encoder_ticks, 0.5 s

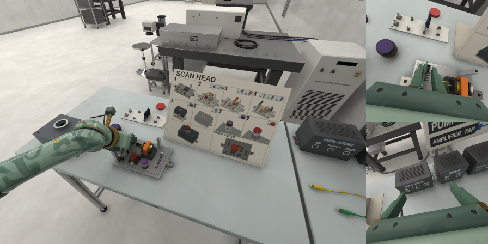R joints 77 106 -84 120 59 -46 -111, 431 -567 188, 72 -26 -65, -34 -94 0, 110. L joints 42 54 -52 116 54 -73 -118, 525 240 62, 63 -16 -76, -24 -97 0, 21. Torso joints 350. Base. Camera 143 5 531, 72 5 -69, 7 -100 0
2923,3259,1088,3408,2714,1526,790,110,2522,2659,1461,3366,2668,1217,711,21,350,0,0,2048

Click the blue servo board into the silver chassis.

2923,3259,1088,3408,2714,1527,790,110,2542,2666,1466,3383,2695,1190,721,26,350,0,0,2048
